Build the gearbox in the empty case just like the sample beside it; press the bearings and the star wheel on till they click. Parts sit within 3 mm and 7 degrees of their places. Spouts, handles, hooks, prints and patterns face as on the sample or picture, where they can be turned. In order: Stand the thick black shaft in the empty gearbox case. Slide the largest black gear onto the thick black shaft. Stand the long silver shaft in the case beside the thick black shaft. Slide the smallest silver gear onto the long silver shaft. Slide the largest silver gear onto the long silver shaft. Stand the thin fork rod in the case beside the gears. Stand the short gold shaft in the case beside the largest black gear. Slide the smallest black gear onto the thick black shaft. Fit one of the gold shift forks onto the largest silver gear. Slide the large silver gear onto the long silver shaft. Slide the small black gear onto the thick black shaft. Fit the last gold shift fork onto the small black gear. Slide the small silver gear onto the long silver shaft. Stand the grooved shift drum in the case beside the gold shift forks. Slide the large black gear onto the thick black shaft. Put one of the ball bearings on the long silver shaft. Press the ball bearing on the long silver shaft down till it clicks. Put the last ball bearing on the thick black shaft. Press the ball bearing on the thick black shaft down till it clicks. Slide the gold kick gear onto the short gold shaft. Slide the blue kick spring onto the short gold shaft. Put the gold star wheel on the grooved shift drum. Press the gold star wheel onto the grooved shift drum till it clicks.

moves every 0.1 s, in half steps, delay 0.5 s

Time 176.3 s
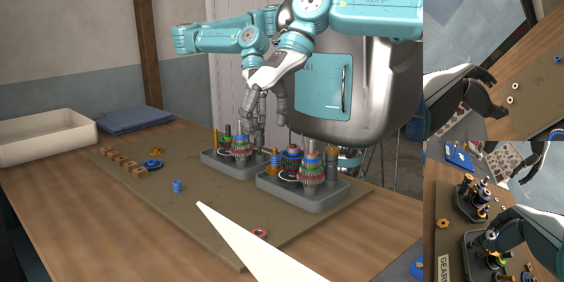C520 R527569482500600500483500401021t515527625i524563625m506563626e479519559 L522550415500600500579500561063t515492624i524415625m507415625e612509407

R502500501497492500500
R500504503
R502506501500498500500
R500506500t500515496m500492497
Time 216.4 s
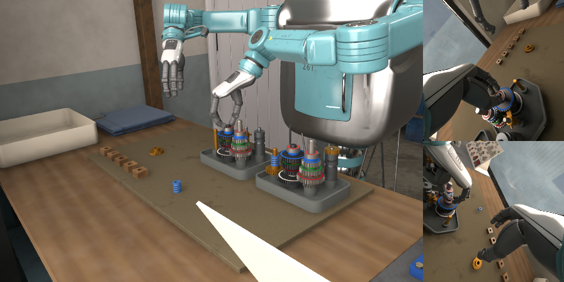C520 R472550509499600500479500402071t515503624i524589626m506590626e482509605 L506569485498600500594502535011t516465623i524439625m506439624e571519432

L500490500t499505501i501498500m500498501
hold
hold
hold
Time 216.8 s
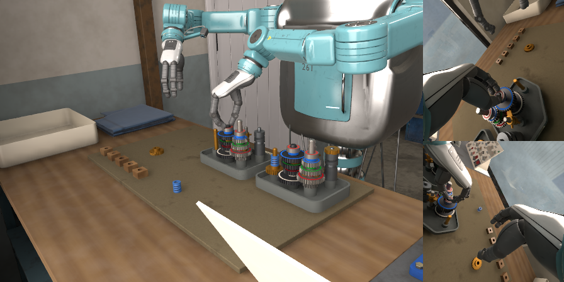C520 R472550509499600500479500402071t515503624i524589626m506590626e482509605 L506569485500600500594500535009t516464623i523440625m506439624e570519432

hold
R488518503500506500500t500504500i500497500m500496500 L500486500
R474540509500512500500t500505500i500496500m500495500 L501472498
R460562515500518500500t500505500i500496500 L507454487
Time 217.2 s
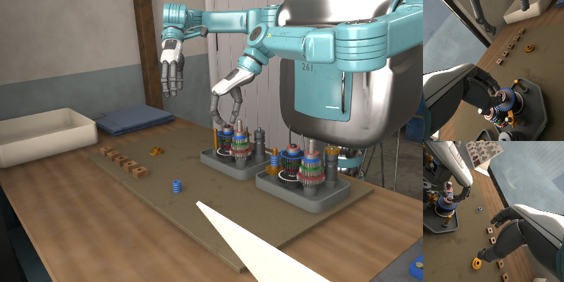C520 R472549509499600500479500402071t515503624i524589626m506590626e482509605 L506567485500600500594500535014t515467624i524439625m506438625e570518432

R452578520500522500500t500505500i500496500m500496500 L513442472
R446586520500524500500t500502500i500499500m500499499 L523440447
R447588519500522500500t500506500i499497500m500496499 L533450430500502500500
R450590518499522502500t499500500i499500500m500499500 L539460417e571476442
R457590516499520502500t500505500i500497500m500497500 L540468413e577480444
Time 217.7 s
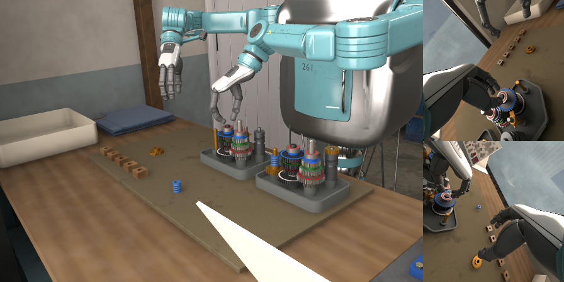C520 R469553510499600500475500403066t515506624i524587626m506587626e483510605 L507564485499600500594501535015t515468624i524438625m506438625e570517432

R469584512500514500500t500499500i500499500m500500501 L540472413501502498500e579488451
R481570506500508500500 L541474411e583494456
R492546501m500501500 L541472411e587490461
R497526500t500499500 L540472413498502499500
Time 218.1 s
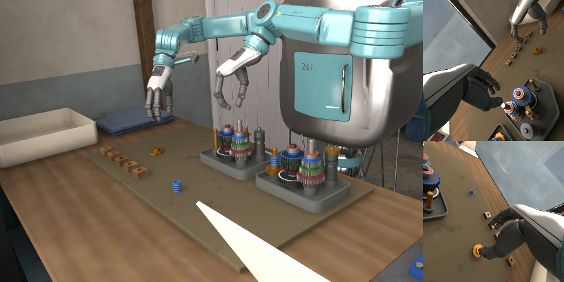C520 R457572514500600500458500409057t515512624i524583626m506583625e483517607 L512552473499600500594501534016t515469624i524438625m506438625e582510421

R500512500 L539474417
L536478425500502500500
L527482441
L520488458
